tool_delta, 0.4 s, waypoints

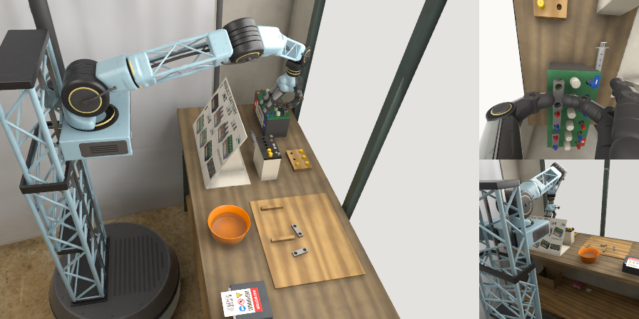R 289 1019 1470, -6 100 -1, -98 -6 -20, 11, tips 0 -20 158, 30 100 174, 0 15 160, -30 105 172. Base. Camera 1168, 5 68 73, 100 -8 0

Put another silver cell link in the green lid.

R500499513500500500489t500504498i500500500m500495497r500506496 B500500500
